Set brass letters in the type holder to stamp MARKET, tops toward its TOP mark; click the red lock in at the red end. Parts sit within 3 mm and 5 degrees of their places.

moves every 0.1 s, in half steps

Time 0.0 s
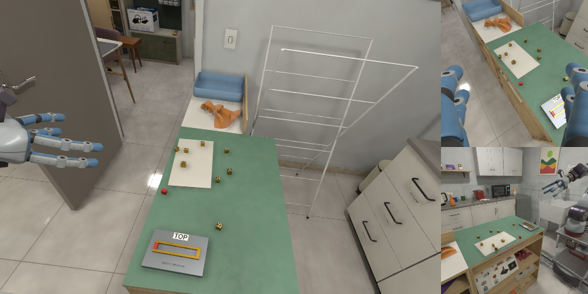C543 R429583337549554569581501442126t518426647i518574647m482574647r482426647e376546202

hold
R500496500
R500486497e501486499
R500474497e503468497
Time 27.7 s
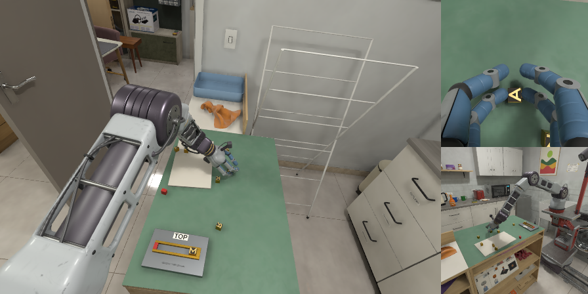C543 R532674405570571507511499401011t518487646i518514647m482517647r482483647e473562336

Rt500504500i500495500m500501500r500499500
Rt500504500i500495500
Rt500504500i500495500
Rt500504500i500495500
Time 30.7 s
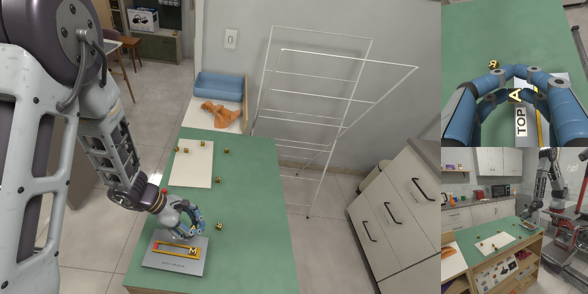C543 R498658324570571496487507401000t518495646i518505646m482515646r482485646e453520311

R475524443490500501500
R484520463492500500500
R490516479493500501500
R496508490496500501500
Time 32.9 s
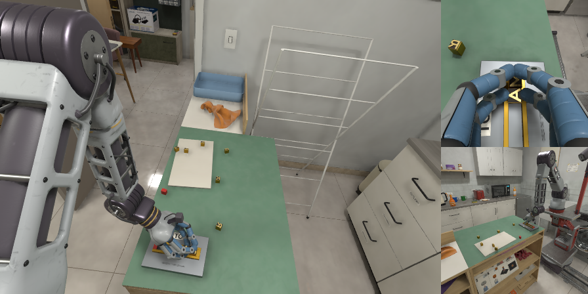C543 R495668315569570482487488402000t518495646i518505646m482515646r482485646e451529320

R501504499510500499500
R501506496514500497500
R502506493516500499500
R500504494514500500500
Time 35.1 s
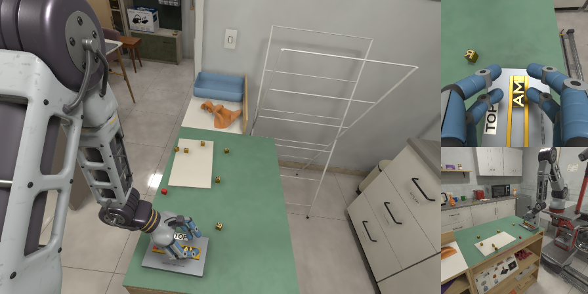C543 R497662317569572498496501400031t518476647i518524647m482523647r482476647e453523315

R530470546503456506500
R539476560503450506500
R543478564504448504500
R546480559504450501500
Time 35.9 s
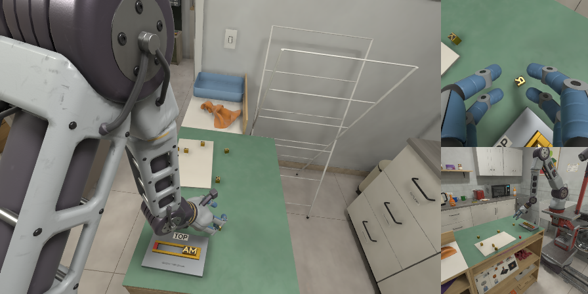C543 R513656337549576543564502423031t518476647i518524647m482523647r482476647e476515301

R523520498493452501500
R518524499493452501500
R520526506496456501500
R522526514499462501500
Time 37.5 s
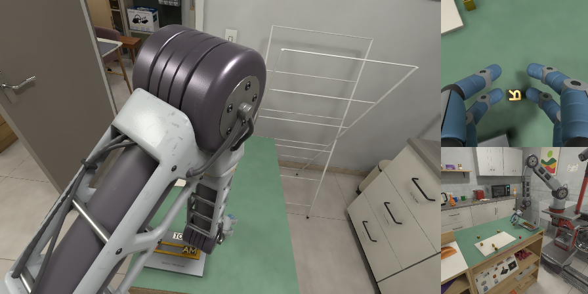C543 R519672342525579556592500460031t518476647i518524647m482523647r482476647e500527301

R500518500t500502500i500498500m500498500r500502500
R500510500t500505500i500495500m500495500r500505500
R500506500t500505500i500495500m500495500
R500504500t500505500i500495500m500495500r500505500
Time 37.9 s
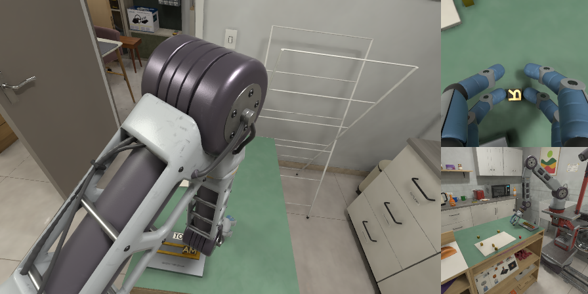C543 R519674342525579557592500460023t518481647i518520647m482519647r482480647e501530303

Rt500505500i500495500m500494500r500505500
Rt500505500i500495500m500495500r500505500
Rt500505500i500495500m500494500r500505500
Rt500505500i500494500m500500499r500500499
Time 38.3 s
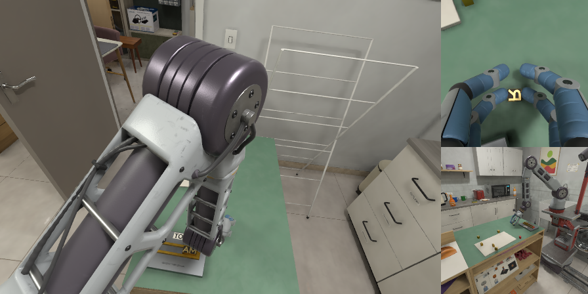C543 R519674342525579557592500460011t518487647i518514647m482516648r482483647e501530303

Rt500505500i500494500m500500499r500500499
Rt500505500i500494500
Rt500505500i500494500
Rt500505500i500494500r500500501
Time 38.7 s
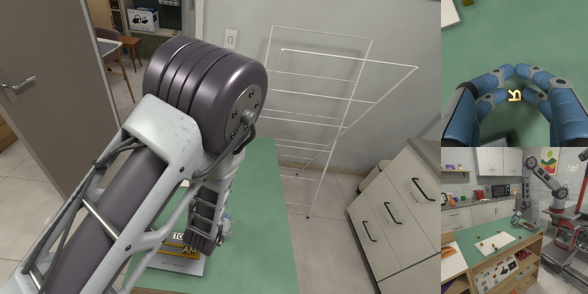C543 R519674342525579557592500460000t518493647i518508647m482517647r482482646e501530303

Rt500502498i500495497m500494498r500505498
Rt500506496i500489494m500487495r500512496
Rt500511494i500483490m500480492r500519492
Rt500512494i500483491m500480492r500519492
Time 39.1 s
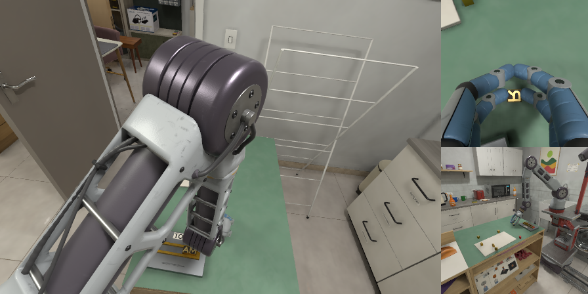C543 R519674342525579557592500460000t518494645i518505646m482514646r482484646e501530303

Rm500481492r500519492
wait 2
R500492500
R499480499500498500500
R494464497496494496500
R489452497492486489500
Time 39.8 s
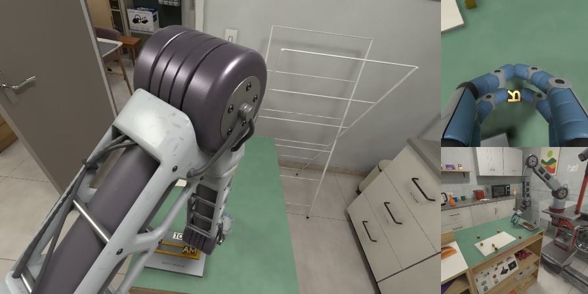C543 R519670341525579556592498462000t518494645i518505646m482514646r482484646e499526301

R479452493485476481500
R473460490476468478500
R470468490469460477500
R469476488466456477500
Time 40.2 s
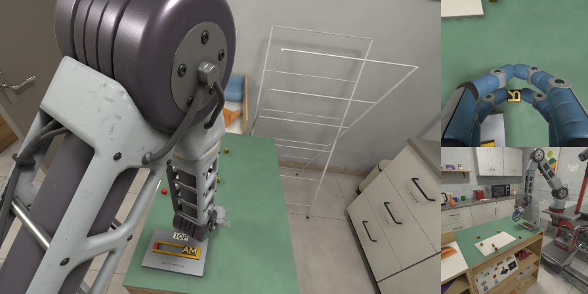C543 R514661339525584549597479486000t518494645i518505646m482514646r482484646e489516295

R469482488465454481500
R469486485465452484500
R468488484466450488500
R469492483466450494500
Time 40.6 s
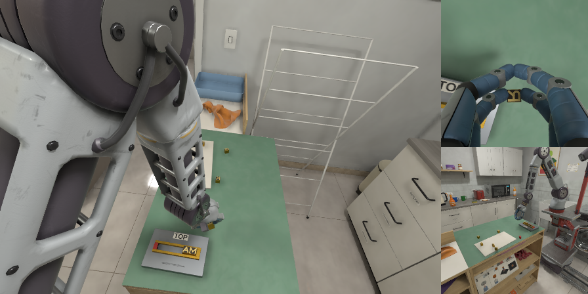C543 R507658336521591535591469527000t518494645i518505646m482514646r482484646e481510291

R472492483469450500500
R473494481472452502500
R479496484479464504500
R485498490486474505500
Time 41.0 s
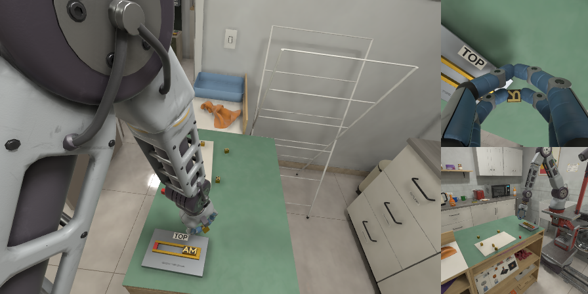C543 R501657331511597521576478561000t518494645i518505646m482514646r482484646e478508289

R487498493491480508500
R487498493494482508500
R489500491491478508500
R483500486488470514500
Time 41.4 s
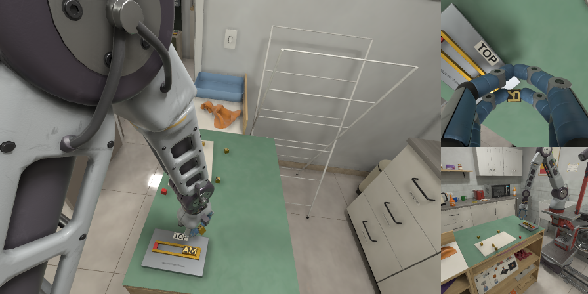C543 R498657329503599515567487573000t518494645i518505646m482514646r482484646e479507288

R481500480488460520500
R476500476491456525500
R476500476497458531500
R479502476501462535500
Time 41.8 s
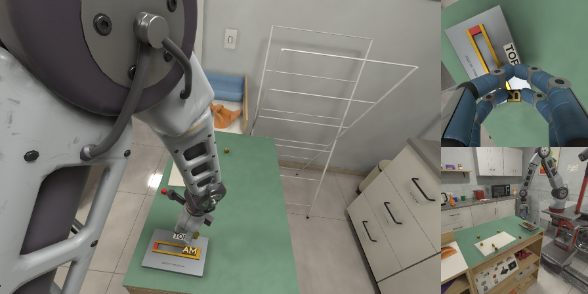C543 R492657324481598507542501591000t518494645i518505646m482514646r482484646e483509288

R479506476505464537500
R479510476511468540500
R482510476514474540500
R486514480514482534500
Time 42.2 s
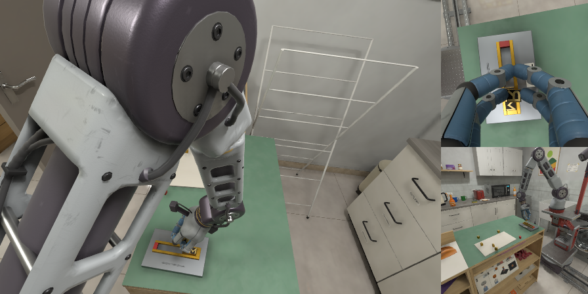C543 R487658319453588506519504598000t518494645i518505646m482514646r482484646e494515289

R488518484512488527500
R490520487508492520500
R492518491503496511500
R496510496500500506500
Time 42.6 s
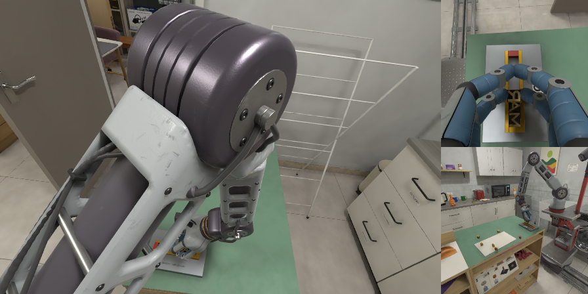C543 R484662316439579508513500599000t518494645i518505646m482514646r482484646e503522292

hold
hold
hold
hold
R497502503496498501500
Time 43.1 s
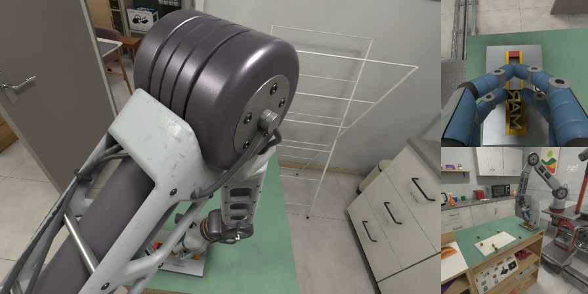C543 R484662316439579508513500599000t518494645i518505646m482514646r482484646e504522292

R494504506492496500500
R497508506492496500500
R499508501
R500510503496500501500
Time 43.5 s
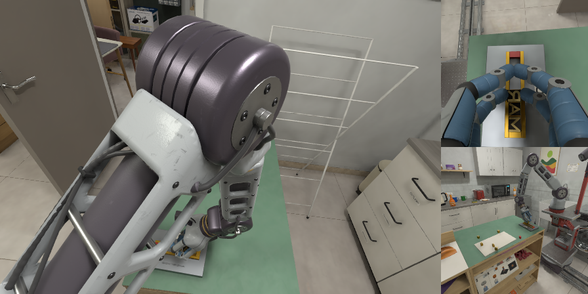C543 R483664317438579503511505599000t518494645i518505646m482514646r482484646e503524295

R500510503493500501500
R500512503490500501500
R500510503489500500500
R501510504492500500500
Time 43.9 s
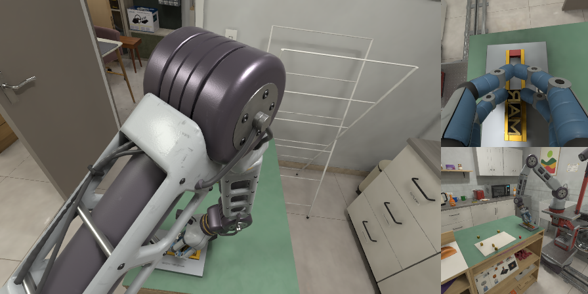C543 R483666317438578497511512599000t518494645i518505646m482514646r482484646e503527298

R500510500
R500508500
R500506500
R501504501
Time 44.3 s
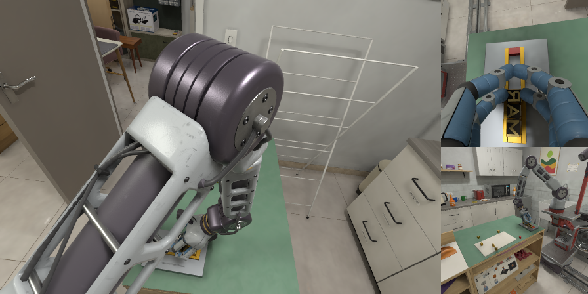C543 R483668318437578496511513599000t518494645i518505646m482514646r482484646e504528299

R503502503503500500500
R503502500508500500500
R501504496513500499500
R501504496517500497500
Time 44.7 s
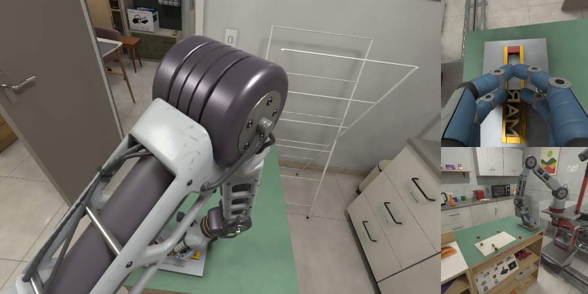C543 R483669317438578500511508599000t518494645i518505646m482514646r482483646e505529298

R503504494517500497500
R501504496510500499500
R500502497504500499500
R500500500
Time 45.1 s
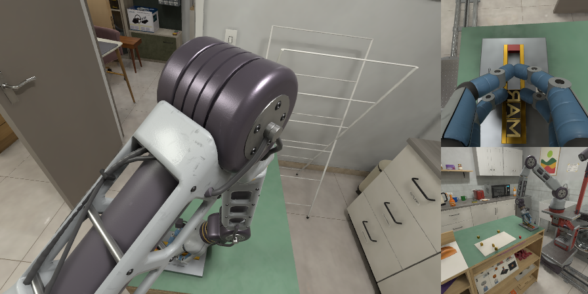C543 R484669317439579506511500599000t518494645i518505646m482514646r482483646e507528296

hold
hold
Rt500510494i500484491m500483492r500519492
R500498500t500503497i500493495m500489495r500513495
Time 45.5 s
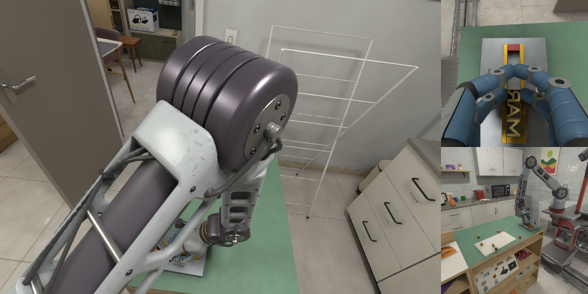C543 R484669317439579507511500599000t518494645i518505645m482514646r482483646e507528296

Rt500491500i500507499m500500499r500502499
Rt500485501i500516501m500507500r500496500
Rt500486502i500516502m500508501r500495500
Rm500508501r500495500
